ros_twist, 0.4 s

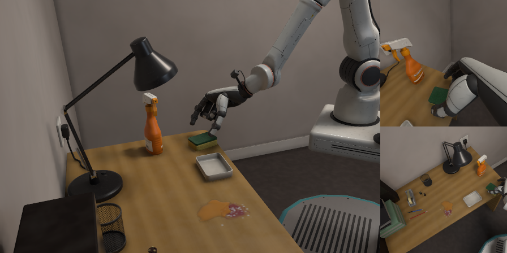R 546 297 77, 30 55 -78, 87 -49 0, 68, tips 21 6 177, 21 127 178, 9 62 105, -14 57 94, -30 56 84. Camera -23 1364 638, 46 -78 -42, -87 -48 -5

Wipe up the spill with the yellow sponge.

twist: {linear: {x: -0.008, y: 0.002, z: -0.067}, angular: {x: 0.00, y: -0.01, z: -0.05}}
gripper: {position: 0.048}
thumb: {thumb_x: 0.000, thumb_y: 0.033, thumb_z: 0.000}
index: {index_x: 0.000, index_y: -0.037, index_z: 0.000}
middle: {middle_x: 0.000, middle_y: 0.000, middle_z: 0.000}
ring: {ring_x: 0.000, ring_y: 0.000, ring_z: 0.000}
little: {little_x: 0.000, little_y: 0.000, little_z: 0.000}
